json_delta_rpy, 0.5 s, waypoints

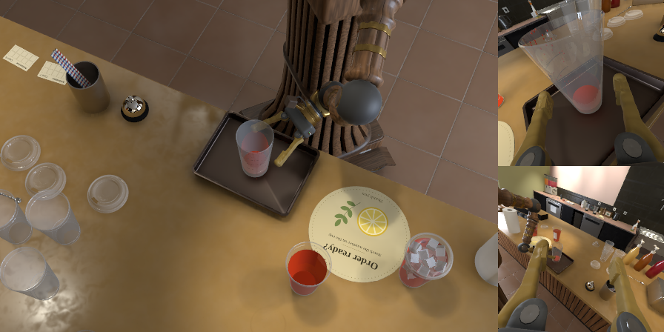R 395 -120 508, 28 95 -15, 96 -29 -1, 100. L 368 365 92, 92 16 -35, 17 -99 0, 100. Camera 656 1018 1468, -15 -40 -90, -93 37 -1

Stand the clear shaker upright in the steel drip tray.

{"right": {"position": {"x": -0.1, "y": 0.0, "z": 0.0}}, "left": {"position": {"x": -78.9, "y": -12.2, "z": 55.3}, "rotation": {"roll": 0.0, "pitch": -0.2, "yaw": 0.0}}}
